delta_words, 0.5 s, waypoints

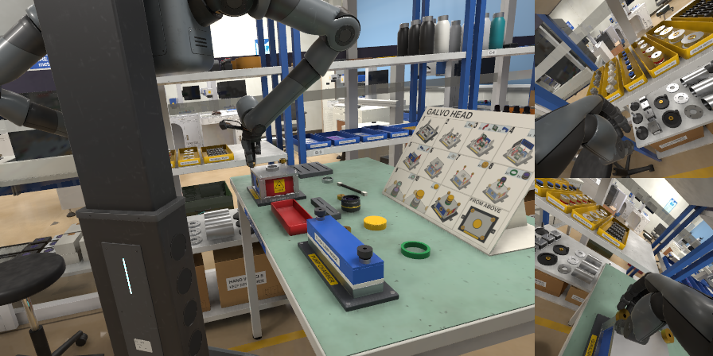R -84 271 1162, -1 100 0, -2 0 100, 15, tips 14 31 123, 25 61 123, 6 64 125, -13 40 62. L -563 289 1210, 1 100 0, 46 -1 -89, 12, tips 16 -32 123, 25 -61 124, 6 -61 125, -13 -40 67. Base. Camera 377, -2 28 96, 100 8 0

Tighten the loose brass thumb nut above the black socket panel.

R right 4 away 1 cw 14 tipright 1 close 15t508526490i499491497m500484493r500501495 L right 0 tipaway 0t500500500i500500500m500500500r500500500 B500500500
